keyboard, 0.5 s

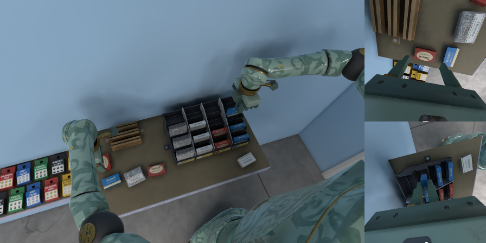R 236 733 468, 0 100 0, 31 0 -95, 13. L -277 804 289, 0 100 0, 32 0 -95, 78. Base. Camera 869, 2 87 48, 100 -3 0

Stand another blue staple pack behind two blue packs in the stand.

R> d1 f35 s1 x3 L> d2 f46 w1 i1 q1
